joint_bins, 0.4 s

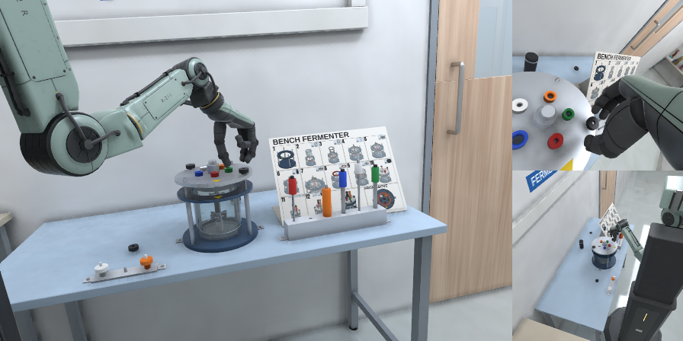R joints -49 3 111 -12 -78 19, 431 371 249, 0 1 -100, 87 49 1, 42, tips 19 25 148, 31 87 150, 8 87 150, -13 49 79. Torso joints 824. Base. Camera 321 -535 439, 17 95 -24, 98 -20 -8

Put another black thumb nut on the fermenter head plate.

93 99 161 109 115 158 95 128 128 128 128 128 128 128 128 128 128 128 128 128 128 128 128
